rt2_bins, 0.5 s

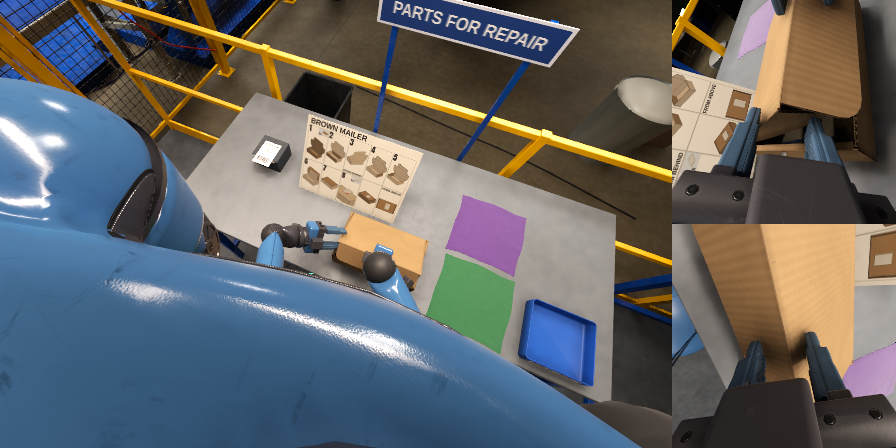R 343 -4 160, 38 0 -92, 92 1 38, 43. L 367 140 132, 49 -76 -43, -67 -1 -74, 47. Base. Camera 82 25 962, 36 17 -92, 42 -91 0

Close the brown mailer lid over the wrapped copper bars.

0 132 128 127 128 129 128 150 128 128 128 128 128 128 127 128 128 128
